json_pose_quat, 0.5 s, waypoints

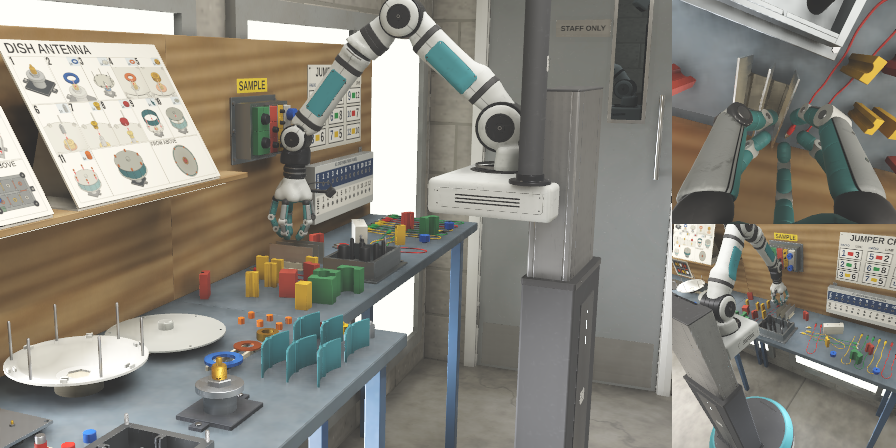R 592 98 99, 7 0 -100, 52 86 3, 34, tips 0 -26 146, 24 -8 147, 15 20 146, -15 20 146, -24 -8 147. Base. Camera -515 1938 540, 46 -87 -19, -88 -47 0
{"arm": {"position": [0.592, 0.098, 0.099], "rotation": [0.032, 0.269, 0.963, 0.009], "gripper": 0.034, "thumb": [0.000, -0.026, 0.146], "index": [0.024, -0.008, 0.147], "middle": [0.015, 0.020, 0.146], "ring": [-0.015, 0.020, 0.146], "little": [-0.024, -0.008, 0.147]}, "base": [0.000, 0.000, 0.000]}

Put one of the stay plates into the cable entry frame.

{"arm": {"position": [0.595, 0.104, 0.061], "rotation": [0.034, 0.272, 0.961, 0.013], "index": [0.025, -0.007, 0.146], "middle": [0.015, 0.020, 0.147], "ring": [-0.015, 0.020, 0.147], "little": [-0.025, -0.007, 0.146]}}
